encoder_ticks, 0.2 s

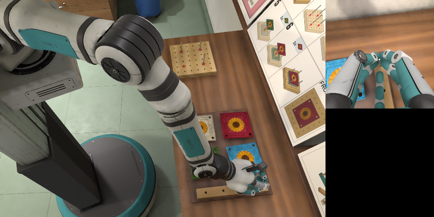R joints 49 75 86 -33 -35 157, 578 -478 882, 70 -34 -62, -71 -31 -63, 24, tips 0 -13 147, 12 -5 147, 5 7 147, -23 31 147, -10 -4 148. Torso joints 888. Camera 242 -611 1755, 14 51 -85, 93 -37 -6
2605,2900,3028,1675,1655,3835,24,0,-13,147,12,-5,147,5,7,147,-23,31,147,-10,-4,148,888

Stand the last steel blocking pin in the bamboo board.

2605,2900,3028,1675,1654,3835,9,0,-12,147,12,-4,147,2,2,144,-22,31,147,-1,-2,144,888
